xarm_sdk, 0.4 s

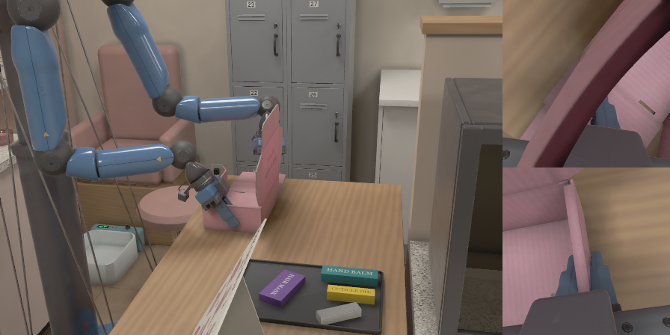R 491 -101 32, 59 -1 -81, -1 -100 0, 13. L 535 181 38, 10 -43 -90, -88 -47 13, 19. Base. Camera 857 -1396 730, -22 90 -38, 97 22 -3
right.set_servo_cartesian([491.3, -101.1, 31.5, -179.9, -36.3, -0.9])
right.set_gripper_position(119)
left.set_servo_cartesian([534.7, 181.1, 37.5, 171.8, -25.2, -58.5])
left.set_gripper_position(168)
base.move(0.0, 0.0, 0.0)

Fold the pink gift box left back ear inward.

right.set_servo_cartesian([490.9, -102.3, 20.4, -179.9, -36.8, -1.1])
right.set_gripper_position(1)
left.set_servo_cartesian([524.1, 166.7, 37.5, 172.2, -20.8, -41.0])
left.set_gripper_position(166)
base.move(-0.1, 0.0, 0.0)
